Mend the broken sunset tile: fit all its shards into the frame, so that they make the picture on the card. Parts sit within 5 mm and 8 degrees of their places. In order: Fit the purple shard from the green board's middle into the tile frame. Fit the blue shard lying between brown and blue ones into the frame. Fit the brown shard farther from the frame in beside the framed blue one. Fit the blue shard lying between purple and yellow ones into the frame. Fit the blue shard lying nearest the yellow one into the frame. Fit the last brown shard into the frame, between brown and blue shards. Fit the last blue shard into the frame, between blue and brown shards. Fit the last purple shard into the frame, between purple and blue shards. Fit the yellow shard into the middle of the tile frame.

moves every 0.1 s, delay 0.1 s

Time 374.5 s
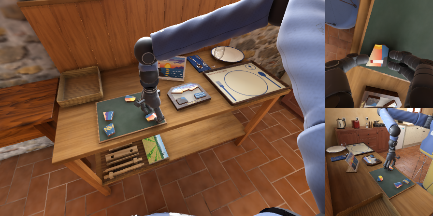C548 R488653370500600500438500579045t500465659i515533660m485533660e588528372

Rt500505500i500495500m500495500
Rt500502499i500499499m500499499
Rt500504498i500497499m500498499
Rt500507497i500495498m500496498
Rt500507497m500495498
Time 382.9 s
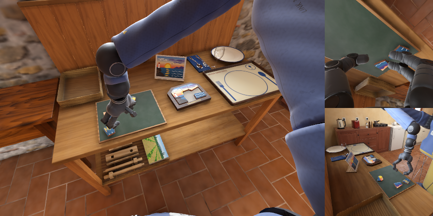C548 R447643356485597517432503427048t500464659i515534660m485535660e549514371

R473511483486509490500
R484509490492506493500
R493505495496503496500
hold
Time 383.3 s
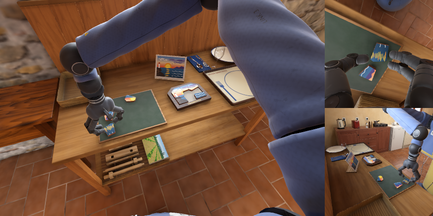C548 R437648350500600501423500436048t500464659i515534660m485535660e534519371

hold
hold
hold
hold
R500500500
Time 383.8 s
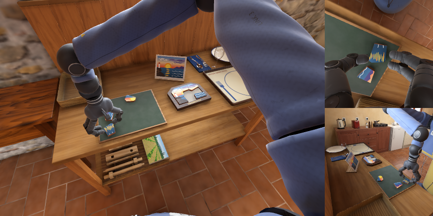C548 R437648350500600500423500436048t500464659i515534660m485535660e534519371

hold
hold
hold
R500503499
R500507499
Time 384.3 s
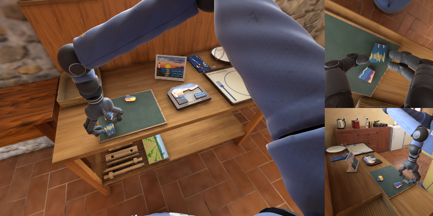C548 R437649350500600500423500436048t500464659i515534660m485535660e534519371

R500509499
R500509499
R499507499
R499504499
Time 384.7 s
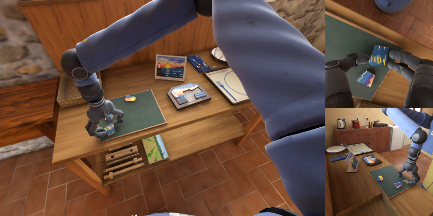C548 R438653350501600500423500436048t500464659i515534660m485535660e533522371

hold
hold
Rt500504499i500496500m500496500
Ri500495500m500495500
hold
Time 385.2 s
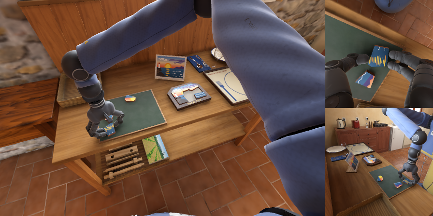C548 R438653350500600500423500436043t500466659i515532660m485532660e533523372

Rt500506500i500495500m500495500
Ri500495500m500495500
Rt500501500i500499500m500499500
Rt500503498i500498499m500498499
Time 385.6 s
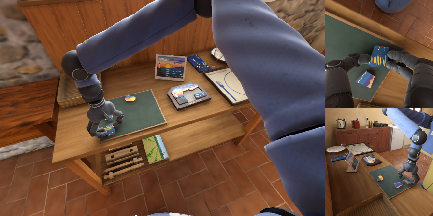C548 R438653350500600500423500436040t500468659i515529660m485530660e533522372

Rt500505497i500496498m500496498
Rt500507497i500495498m500495498
hold
R499500499m500494498
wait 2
R499498499
R499496499
R500492499
R501488500
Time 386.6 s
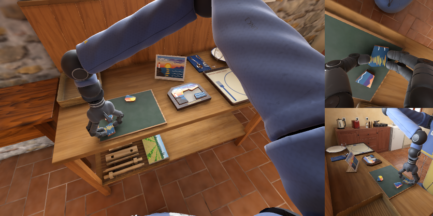C548 R438652350500600500423500436039t500468659i515529660m485530660e534522371

R505486502500498500500
R511486505500496500500e513487499
R522487511500492500500
R533489517500488500500
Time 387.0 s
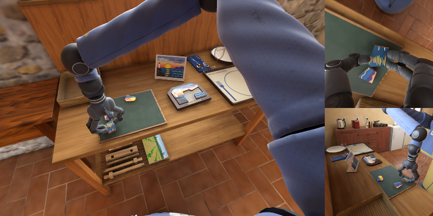C548 R441647352500600500426500432039t500468659i515529660m485530660e540516371

R544492522500485500500
R550494526500483500500e550487499
R553495527500482499500
R553496526500481499500
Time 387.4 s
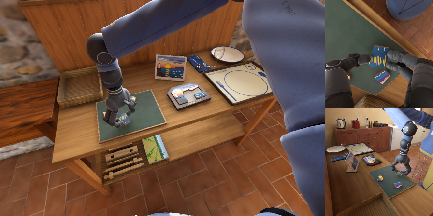C548 R461644362500600500444500417039t500468659i515529660m485530660e561511371

R552497527500481500500e549491493
R552497527500482500500
R553497527501482499500
R553498527501481499500
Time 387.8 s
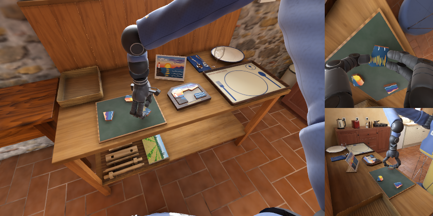C548 R485643375500600500470500405039t500468659i515529660m485530660e584506367

R552499527500481499500e543495488
R552499528500482499500e540494487
R552500528501482500500e539496486
R552501526501481500500e537498486
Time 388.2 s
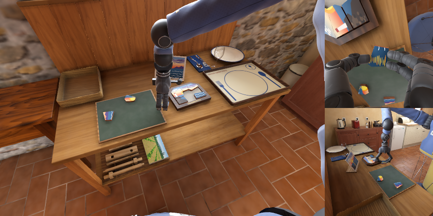C548 R508643387500600500499500400039t500468659i515529660m485530660e602504361

R553501526501481499500e539506487
R552501527501482499500e542516488
R546502523500484499500e534515490
R537502519500487499500e527516492
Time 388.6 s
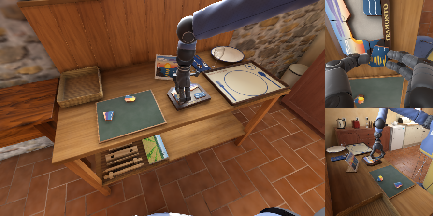C548 R531645399500600500526500404039t500468659i515529660m485530660e619508355

R524504513501491499500e521520496
R514506507501495499500e513517499
R506503503501497499500
hold
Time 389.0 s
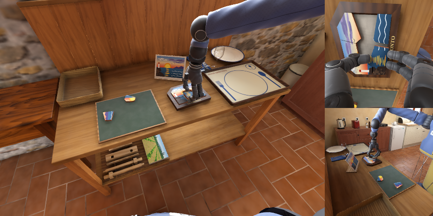C548 R541647404500600500538500408039t500468659i515529660m485530660e625514354

hold
hold
hold
hold
hold
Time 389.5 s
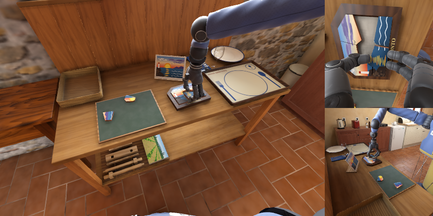C548 R541647405501600500539500408039t500468659i515529660m485530660e625513354

R498498498
hold
R499498499
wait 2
R500500499500501500500
R500503499
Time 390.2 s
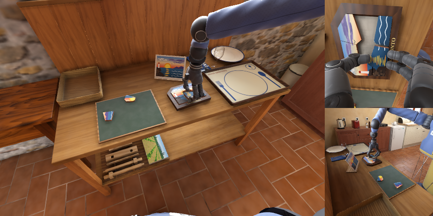C548 R541647405501600500539500408039t500468659i515529660m485530660e625513354

R500504499
R499505499
R499505499
R499505499
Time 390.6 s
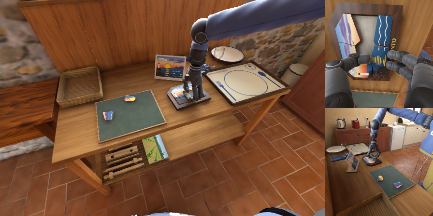C548 R541650404501600500538500407039t500468659i515529660m485530660e625516355

R500504498
R500502497
hold
hold
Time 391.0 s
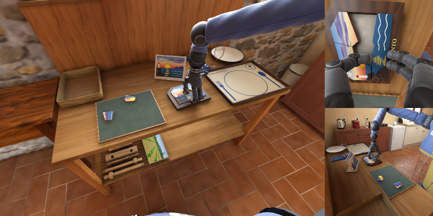C548 R542652404501600500538500407039t500468659i515529660m485530660e625516355

hold
Rt500504498i500497499m500497499
R500499499t500501500i500499500m500499500
Rt500498500i500502500m500502500
Rt500497500i500503500m500503500
Rt500497500
Ri500503500
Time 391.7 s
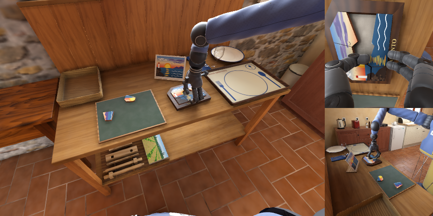C548 R542652404501600500538500407044t500466659i515532660m485532660e625517355

hold
Rt500500499i500501500
Rt500501500
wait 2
R499496499
R499493499
R499490499
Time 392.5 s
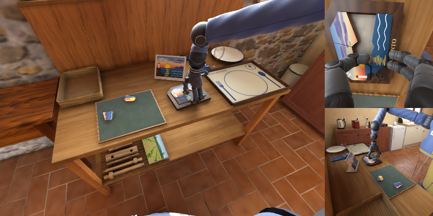C548 R542651404501600500538500407045t500466659i515533660m485533660e625516355

R498488499500499500500t500498501i500503502m500503502
R493487497503496500500t500496503i500504504m500505504
R486487495507491500500
R475487490513482500500e497488497
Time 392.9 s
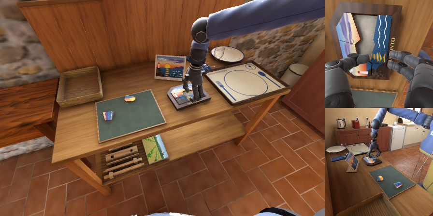C548 R540646403500600504542503409050t500464661i515536663m485536663e626513353

R464486486518473500500e494486498
R452486482521466499500e488487502
R444487480524461497500e479490507
R442489480524459494500e473492511
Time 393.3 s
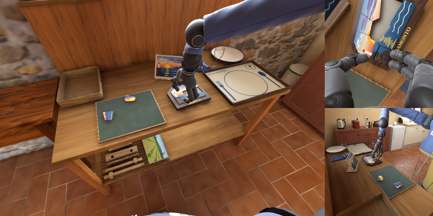C548 R522641398494595530576524440053t500462662i515537664m485537664e618506355

R442491480522459492500e468497514
R442493480519460490500e464498515
R442496481515462488500e460500516
R441498482511462487500e457499514
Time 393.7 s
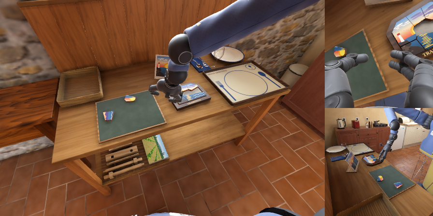C548 R497637391481584550598520504053t500462662i515537664m485537664e600503361

R441499482508462485500
R442500482506462483500
R442502483503462482500e450494507
R441504484498461480500e445492504
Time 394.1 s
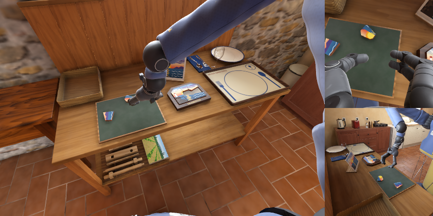C548 R472638383474585546581494558053t500462662i515537664m485537664e576499365

R441506484494460478500e439493502
R445508485491462479500e437497500
R448508486490464481500e439506501
R452508488489467483500e438512500
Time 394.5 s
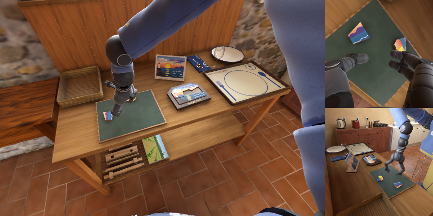C548 R447642376482596523530483594053t500462662i515537664m485537664e548498365

R456510489488469484500
R465510490490475488500
R477508493493484492500
R490505497496492496500
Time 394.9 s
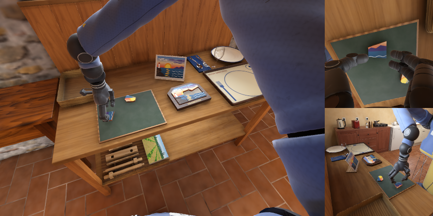C548 R432646371497600504490496599053t500462662i515537664m485537664e528501363

R497502498
R500500499500500500500
hold
hold
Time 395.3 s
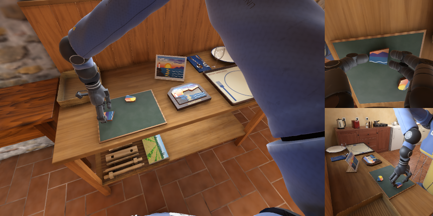C548 R429648371500600500483500598053t500462662i515537664m485537664e522502362

hold
hold
R501499499
hold
hold
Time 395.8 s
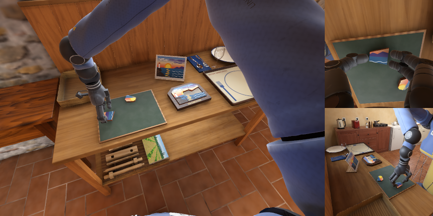C548 R430648371500600500483500599053t500462662i515537664m485537664e522502362

R500500499
R500503500
R500507500
R500509500
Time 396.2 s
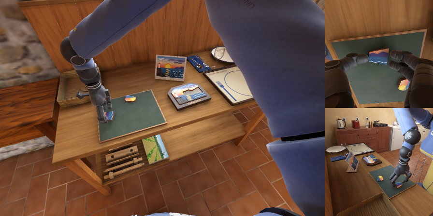C548 R430650371500600500483500599053t500462662i515537664m485537664e522503363

R500509500
R500506500
R500504499
hold
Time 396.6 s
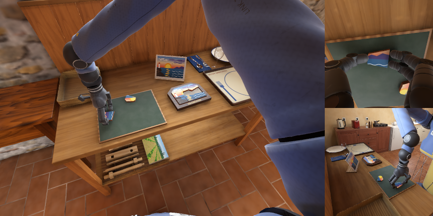C548 R430653371500600500483500599053t500462662i515537664m485537664e521505363

hold
Rt500504498i500496496m500496496
Rt500506497i500495496m500495496
hold
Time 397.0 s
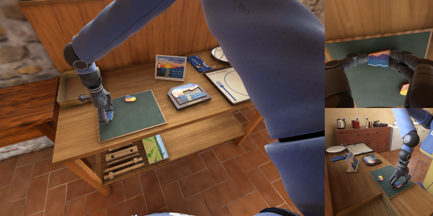C548 R430653371500600500483500598048t500464661i515534662m485535661e521505363

Rt500499500i500501501m500501501
Rt500501500i500500501m500499501
Rt500501500
Rt500502499i500498499m500498499
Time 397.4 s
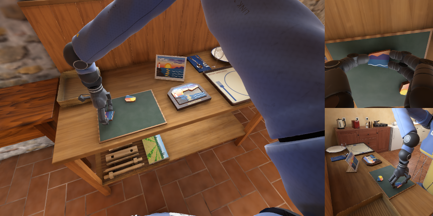C548 R430653371500600500483500599048t500464661i515534662m485534662e521505363

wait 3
R499498499t500503498
hold
R500497499
R500496500
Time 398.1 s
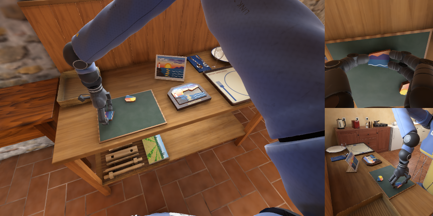C548 R430653371500600500483500598047t500465660i515534661m485534661e521505363

R500495500t500504499i500497499m500497499
R500493499m500496499
R500490499i500496499
R505487501500501500500t500505498
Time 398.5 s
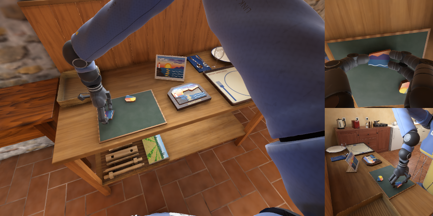C548 R430650371500600500483500599047t500465660i515534661m485534661e522503363

R512487504500504500500t500506498
R524488509500508500500
R536490513500511499500
R546492518500514500500m500495498
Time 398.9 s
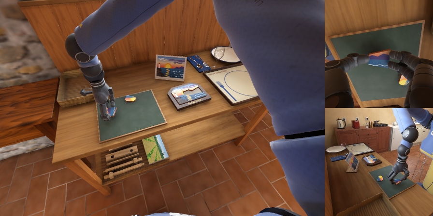C548 R438646375500600500491500600047t500465660i515534661m485534661e533500364

R553494521500516500500
R557495522499518500500
R557496521500518499500
R557497521500517499500e549499500
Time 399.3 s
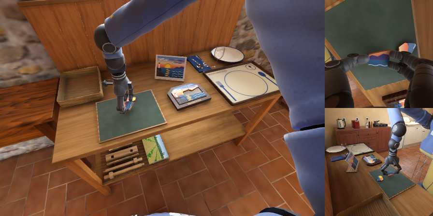C548 R461644384500600500517500599047t500465660i515534661m485534661e556500367

R556496522500518499500
R556497522500518499500
R555498522500517500500
R556499522500517500500
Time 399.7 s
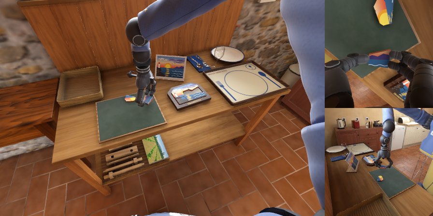C548 R486642394500600500542500591047t500465660i515534661m485534661e579500365

R557499521500518499500
R556499521500518499500e541505492
R555500522500518499500e539505491
R556500522500518499500e539507490
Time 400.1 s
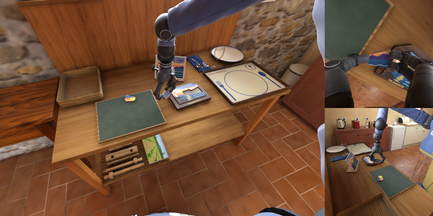C548 R511643404500600500565500576047t500465660i515534661m485534661e599502361

R556500522501517499500e544518491
R556501522501517499500e546525491
R555502521500518499500
R548502519500516499500
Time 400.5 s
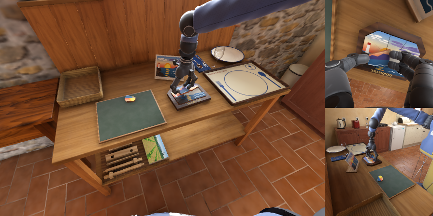C548 R536644414500600500583500555047t500465660i515534661m485534661e618509356

R539502515501512499500
R526503510501508499500e518516496
R516504506500505500500e515522499
R507503502e507516501
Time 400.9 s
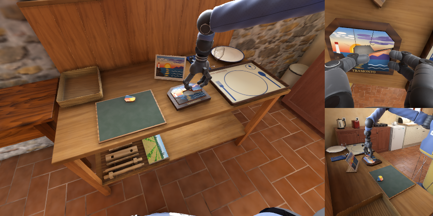C548 R552646420500600500591500540047t500465660i515534661m485534661e627515354

R501500500501501499500e502507501
hold
hold
hold
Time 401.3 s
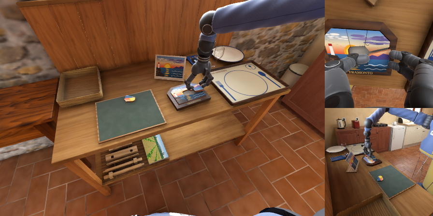C548 R553646420501600500592499539047t500465660i515534661m485534661e627516354

hold
hold
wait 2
R498500499
R498503499
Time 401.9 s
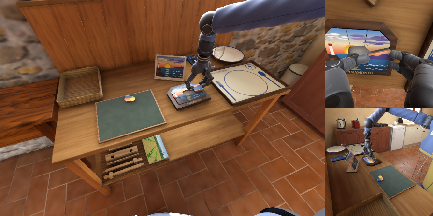C548 R553647420501600500592499539047t500465660i515534661m485534661e627516354

R499505499
R500505499
R499505499
R499505499
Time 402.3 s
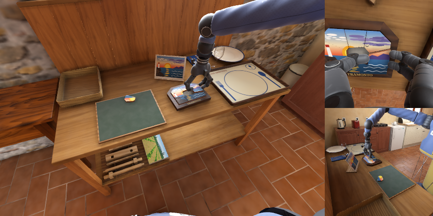C548 R553650421501600500592499539047t500465660i515534661m485534661e627518354

R500504499
R500502500
hold
hold
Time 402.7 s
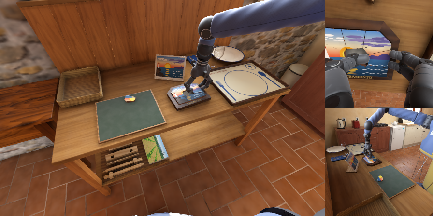C548 R553651421501600500592499539047t500465660i515534661m485534661e627519355

hold
R500499499t500503499i500498499m500498499
Rt500501500i500499500m500499500
Rt500499501i500502503m500502503
Rt500498503i500503504m500503504
Ri500503504m500503504
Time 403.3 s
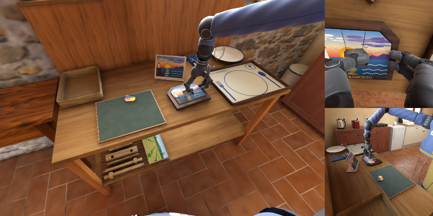C548 R553651421501600500592499539049t500464661i515535663m485535662e627519355

hold
Rt500499501
Rt500499501
Rt500500499
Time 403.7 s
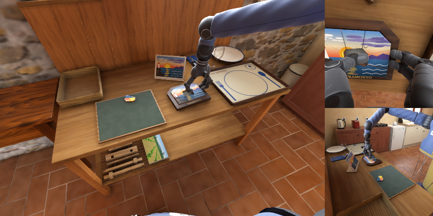C548 R553651421501600500592499539053t500462664i515537666m485537665e627519355

Rt500499500
hold
Rt500500501
Rt500500501
R499497499
R499495499
R499492499
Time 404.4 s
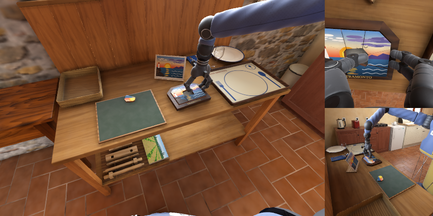C548 R553651421501600500592499539053t500461664i515537666m485537665e627519355

R499489499t500499500i500501500m500501500
R496487498502500500500t500503495i500497495m500497495
R491487496505498500500t500501499i500499500m500499500
R481486494511496501500t500501498i500498496m500498496
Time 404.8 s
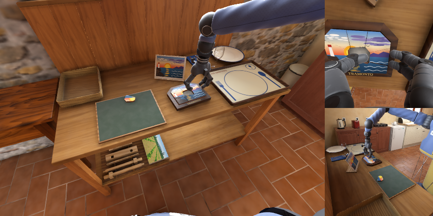C548 R551646420500600504592498540050t500463661i515535663m485535663e628516353

R469486492518493501500t500501499i500501500m500500499
R457486489522490501500t500502501i500498499m500497499e500492497
R447486487525488502500t500501497i500500498m500499498e494494501
R442487487524486502500t500500501i500499499m500499499e489499506
